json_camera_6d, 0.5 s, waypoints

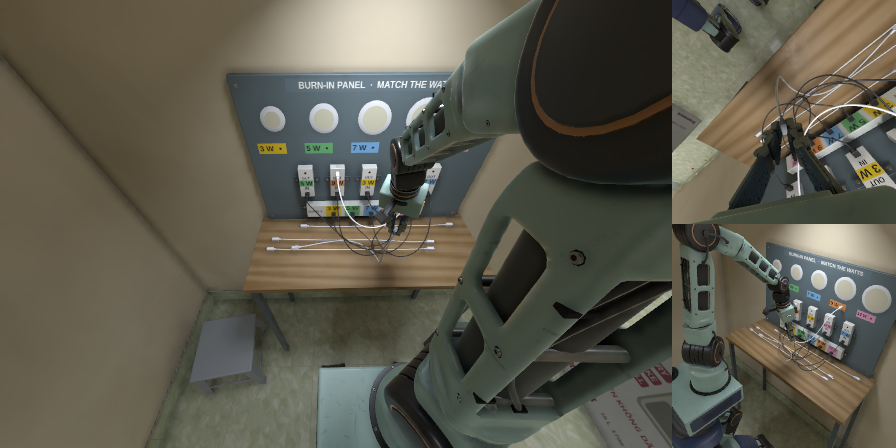R 172 11 645, 13 49 86, -89 -32 32, 11. Base. Camera 684, 0 -69 -72
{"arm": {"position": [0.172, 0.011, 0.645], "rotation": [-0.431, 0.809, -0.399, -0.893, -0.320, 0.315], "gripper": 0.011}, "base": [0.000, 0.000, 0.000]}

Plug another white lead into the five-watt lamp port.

{"arm": {"position": [0.063, -0.057, 0.611], "rotation": [-0.145, 0.892, -0.429, -0.988, -0.108, 0.109], "gripper": 0.000}, "base": [0.000, 0.000, 0.000]}
